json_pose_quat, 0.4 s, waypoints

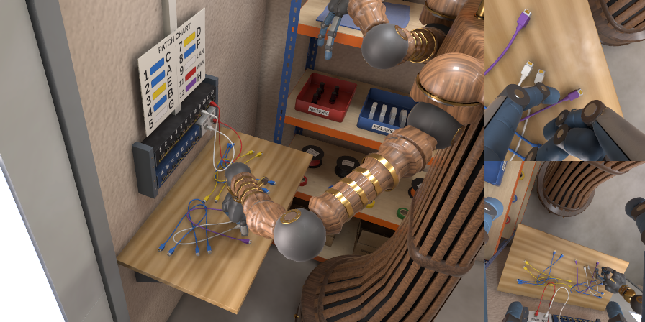R 356 -166 592, -19 15 -97, 43 90 5, 195, tips 0 -110 179, 109 0 179, 0 109 179, -109 0 179. L 533 262 81, -6 -21 -98, -93 -34 13, 0, tips 0 -21 149, 22 0 179, 0 25 104, -22 0 179. Base. Camera 266 1226 1254, 22 -72 -66, -94 -34 5
{"right": {"position": [0.356, -0.166, 0.592], "rotation": [0.112, -0.218, -0.968, -0.051], "gripper": 0.195, "thumb": [0.000, -0.110, 0.179], "index": [0.109, 0.000, 0.179], "middle": [0.000, 0.109, 0.179], "ring": [-0.109, 0.000, 0.179]}, "left": {"position": [0.533, 0.262, 0.081], "rotation": [0.106, 0.818, -0.564, 0.034], "gripper": 0.000, "thumb": [0.000, -0.021, 0.149], "index": [0.022, 0.000, 0.179], "middle": [0.000, 0.025, 0.104], "ring": [-0.022, 0.000, 0.179]}, "base": [0.000, 0.000, 0.000]}

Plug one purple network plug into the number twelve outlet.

{"right": {"rotation": [0.113, -0.219, -0.968, -0.053]}, "left": {"position": [0.538, 0.232, 0.091], "rotation": [0.108, 0.818, -0.564, 0.037], "thumb": [0.000, -0.026, 0.141], "index": [0.022, 0.000, 0.180], "middle": [0.000, 0.025, 0.110]}}
